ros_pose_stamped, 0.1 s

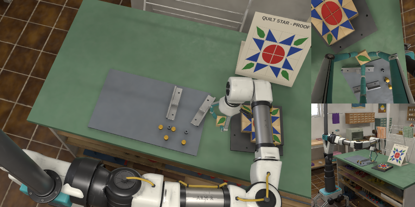R 452 -474 84, 0 0 -100, -64 77 0, 40, tips 0 -27 199, 21 13 200, -24 14 200. Base. Camera -82 -333 1333, 39 10 -91, 25 -97 0
pose: {position: {x: 0.4516, y: -0.4739, z: 0.0836}, orientation: {x: -0.340, y: 0.940, z: 0.002, w: 0.001}}
gripper: {position: 0.0404}
thumb: {thumb_x: 0.0000, thumb_y: -0.0271, thumb_z: 0.1991}
index: {index_x: 0.0209, index_y: 0.0129, index_z: 0.1997}
middle: {middle_x: -0.0243, middle_y: 0.0143, middle_z: 0.1997}
base: {forward: 0.0000, left: 0.0000, turn_left: 0.000}

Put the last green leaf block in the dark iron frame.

pose: {position: {x: 0.4305, y: -0.5429, z: 0.0840}, orientation: {x: -0.336, y: 0.942, z: -0.004, w: -0.001}}
gripper: {position: 0.0254}
thumb: {thumb_x: 0.0000, thumb_y: -0.0188, thumb_z: 0.1971}
index: {index_x: 0.0176, index_y: 0.0108, index_z: 0.1990}
middle: {middle_x: -0.0150, middle_y: 0.0046, middle_z: 0.1967}
base: {forward: 0.0000, left: 0.0001, turn_left: 0.000}
